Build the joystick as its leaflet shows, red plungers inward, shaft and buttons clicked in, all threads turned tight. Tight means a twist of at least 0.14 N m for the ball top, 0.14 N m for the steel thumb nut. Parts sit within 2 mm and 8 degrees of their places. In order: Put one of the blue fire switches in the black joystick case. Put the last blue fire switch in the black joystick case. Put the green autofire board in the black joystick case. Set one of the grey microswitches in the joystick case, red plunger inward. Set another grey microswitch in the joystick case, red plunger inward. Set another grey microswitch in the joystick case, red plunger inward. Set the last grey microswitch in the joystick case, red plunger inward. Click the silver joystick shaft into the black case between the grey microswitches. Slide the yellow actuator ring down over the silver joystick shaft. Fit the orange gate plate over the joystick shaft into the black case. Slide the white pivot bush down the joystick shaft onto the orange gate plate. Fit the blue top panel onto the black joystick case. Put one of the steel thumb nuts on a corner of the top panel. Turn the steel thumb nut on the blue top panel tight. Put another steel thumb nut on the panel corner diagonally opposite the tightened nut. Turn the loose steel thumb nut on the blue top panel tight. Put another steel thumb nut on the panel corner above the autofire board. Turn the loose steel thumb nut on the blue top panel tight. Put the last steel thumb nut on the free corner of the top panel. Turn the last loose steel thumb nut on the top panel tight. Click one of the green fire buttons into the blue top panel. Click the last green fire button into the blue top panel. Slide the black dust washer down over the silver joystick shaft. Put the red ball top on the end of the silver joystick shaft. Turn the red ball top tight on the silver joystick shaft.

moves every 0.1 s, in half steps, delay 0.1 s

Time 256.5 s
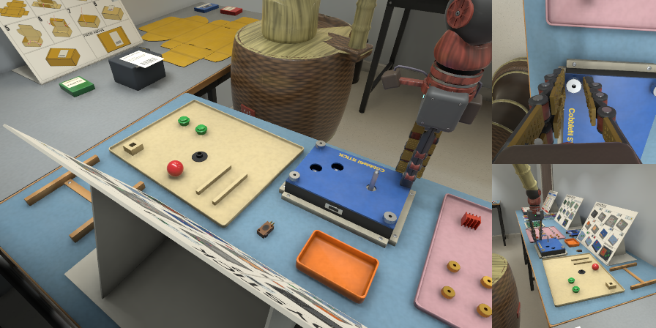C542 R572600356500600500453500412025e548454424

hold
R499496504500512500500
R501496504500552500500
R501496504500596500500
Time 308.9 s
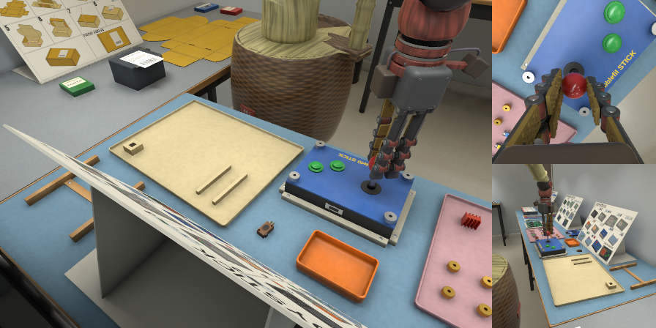C542 R554588351500600501504499600031e538448428

R501496502500628500500
R501496502500626500500
R501496502500618500500
R501496502500576500500
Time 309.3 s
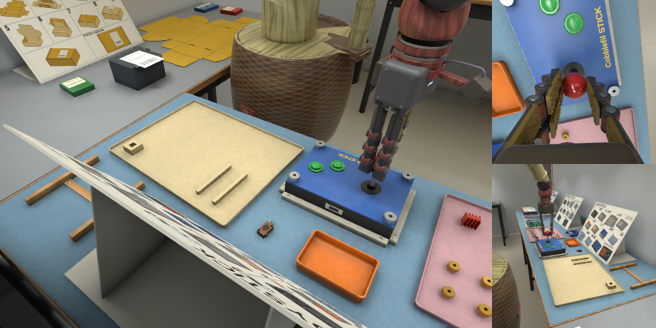C542 R554588351500600500580500560031e538448428

R501496502500532500500
hold
hold
R501498502500496500511
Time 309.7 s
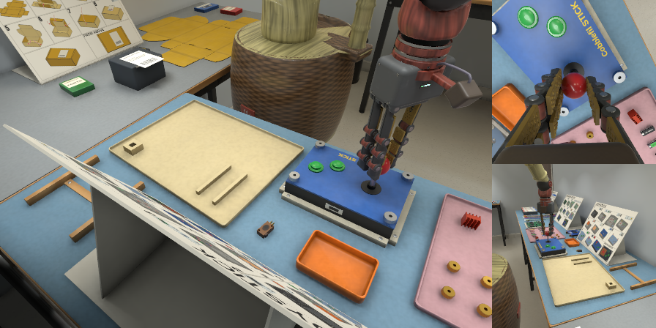C542 R554588351500600500592500539031e539448428

R501498502500492500500
hold
R501498502500488500500
R500496502500448500500
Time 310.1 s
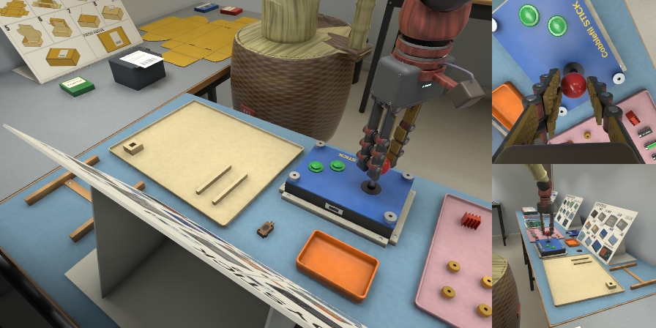C542 R554588351500600500590500543039e539448428

R499496504500404500500
R499496504500380500500
R499496504500374500500
R500496502500372500500
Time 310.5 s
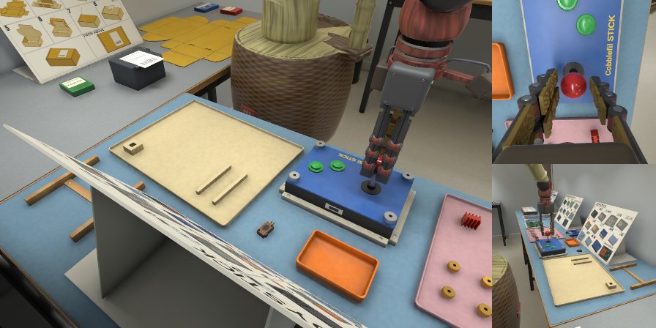C542 R554588351500600501534500594042e539448428

R500496502500372500500
R501496504500374500500
R501496504500374500500
R499496504500374500500
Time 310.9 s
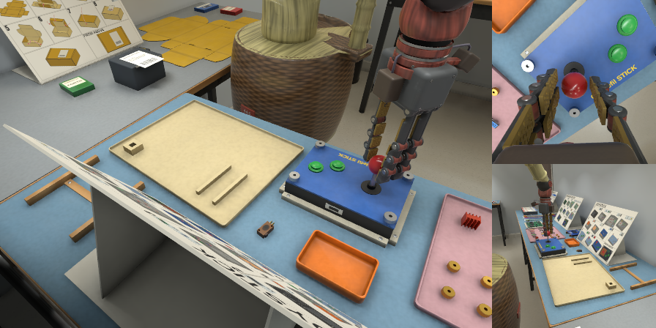C542 R554588351500600501448499585042e539448428

R500498502500374500500
R500498502500374500500
R500496502500374500500
R499496504500372500500
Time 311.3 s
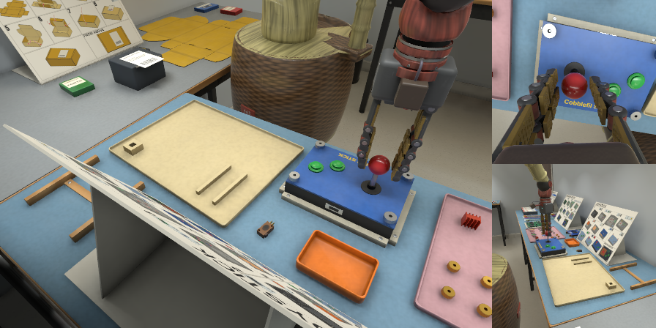C542 R554588351500600501403500524042e539448427

R499496504500372500500
R499496504500374500500
R500496502500374500500
R500496502500374502500
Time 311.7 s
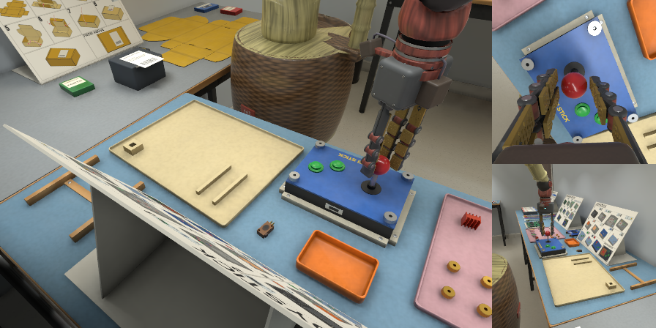C542 R554588351500600501421500439042e539448428

R501496502500374502500
R501496502500374500500
R500496502500374500500
R499498504500374500500
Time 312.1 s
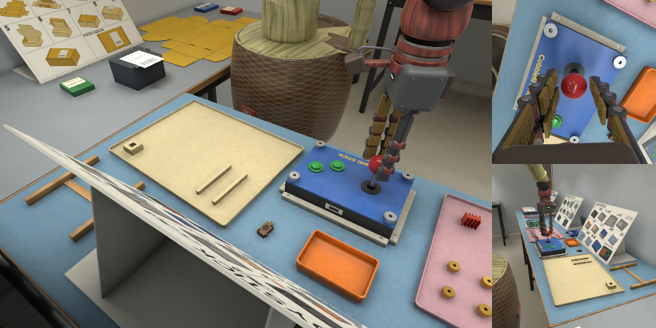C542 R554588351499600500498500400042e539448428

R499496504500372500500
R501496502500372500500
R500496502500374500500
R501498502500374500500
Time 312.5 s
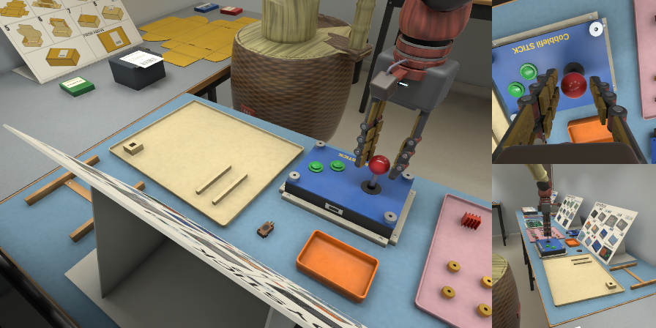C542 R554588350499600500577501436042e539448428

R499496504500384500484
R501496504500428500500
R499496504500476500500
hold
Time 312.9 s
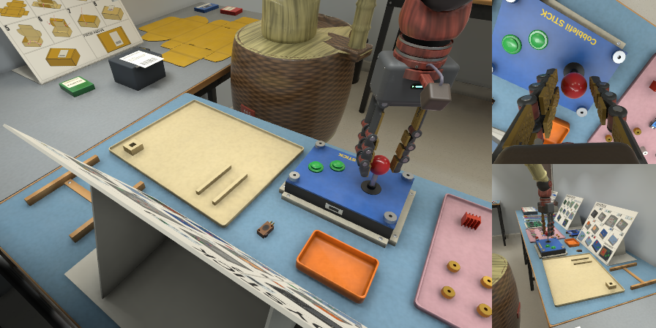C542 R554588351500600500600501496042e539448428

R500496502498510500500
R501496502498550500500
R501496502500596500500
R500496502500622498500
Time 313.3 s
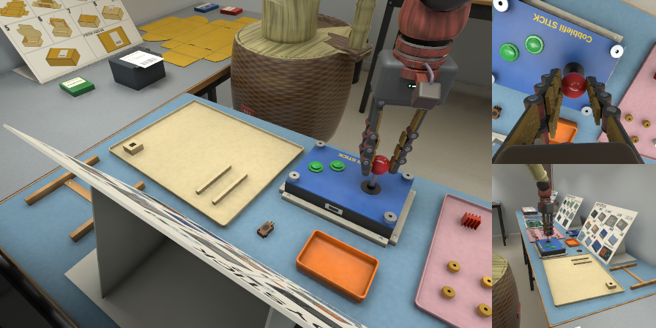C542 R554588351500600500596500473032e539448428

R500496502500626498500
R499496504498628500491
R501496504500628500500
R501496504500626500500
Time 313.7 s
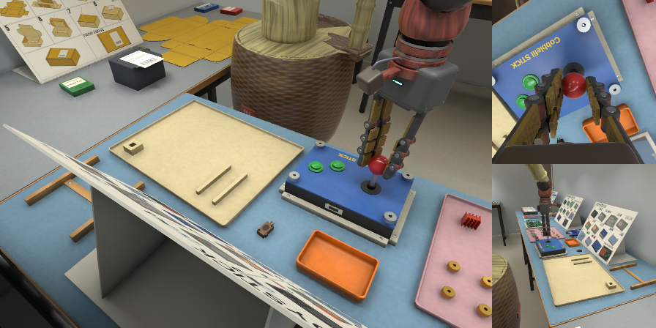C542 R554588351499600500539500408031e539448428

R499496504498626500500
R499496504498626500500
R500496502500628500500
R501496502498628500500
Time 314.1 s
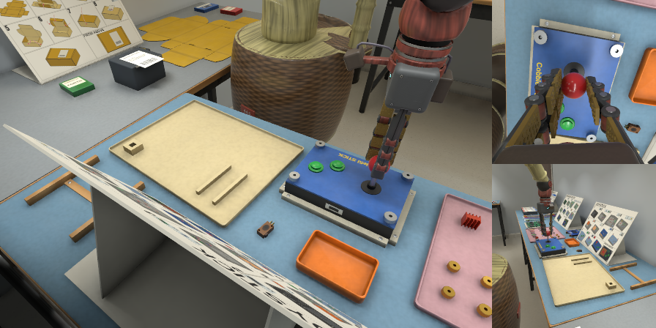C542 R554588351499600500453500412031e539448428

R501496502498626500500
R501496502498626500500
R500496502500626500500
R500496502498628500500
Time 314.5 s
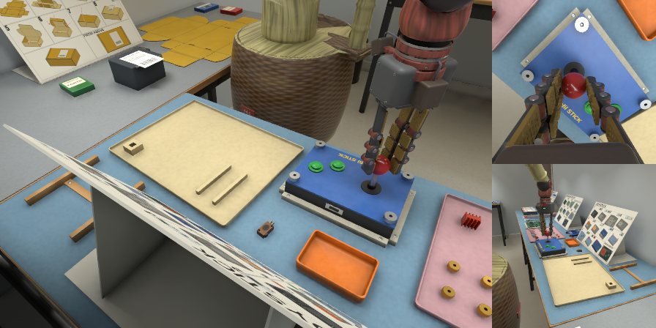C542 R554588351500600501402500482031e539448427

R500496502498628500500
R501496502500626500500
R501496502500626500500
R501498502500626502500
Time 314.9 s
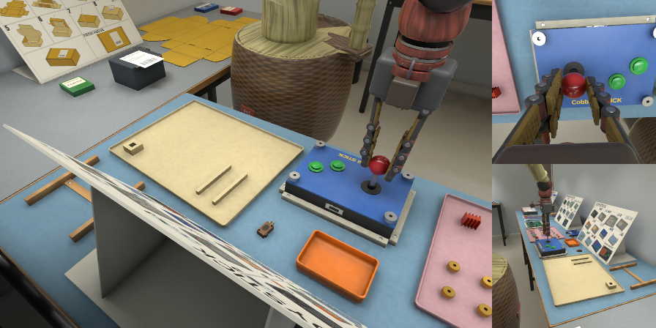C542 R554588351500600501424499565031e539448427

R500498502500626500500
R500498502500628500500
R500498502500628500500
R500498502500626500500
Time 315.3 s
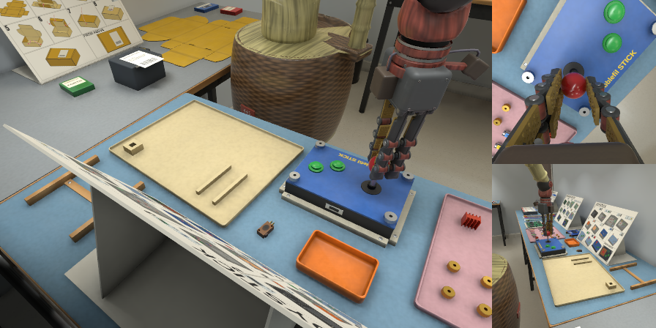C542 R554588351500600501504499600031e539448427

R500498502500626500500
R500498502500626500500
R500498502500618500500
R500498502500576500500
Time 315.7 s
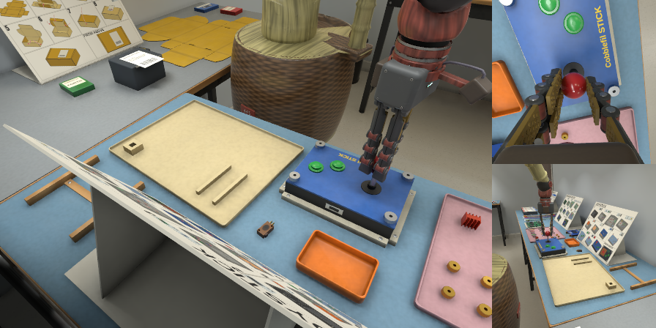C542 R554588351500600500580500560031e539448427

R500498502500532500500
hold
hold
R500496502500494500511
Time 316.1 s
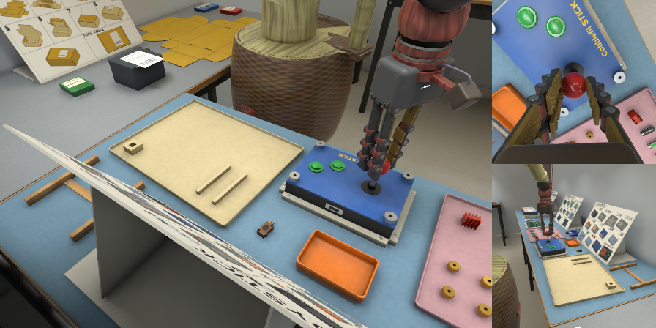C542 R554588351500600500592500539031e539448427

R500496502500492500500
R500496502500492500500
R500496502500488500500
R500496502500448500500
